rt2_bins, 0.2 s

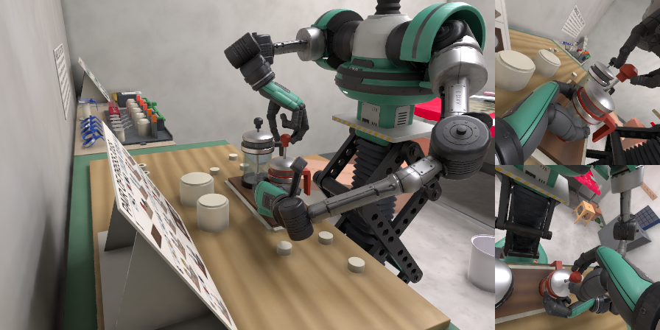R 385 112 222, 0 -1 -100, -87 50 0, 21, tips 15 28 124, 24 63 125, 6 65 126, -10 40 66, -22 39 60. L 390 118 94, -75 -62 -24, -63 77 0, 63, tips 15 -9 124, 24 -86 125, 6 -87 125, -10 -43 56, -22 -41 51. Base. Camera 799 831 466, -38 -85 -36, -92 40 1

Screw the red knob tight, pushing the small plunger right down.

0 127 128 128 128 126 68 245 130 141 123 127 122 126 128 121 125 128 129 126 129 128 127 128 128 128 128 128 128 129 128 130 128 128 127 128 128 127 129 128 129 129 129 128 129 128 128 128
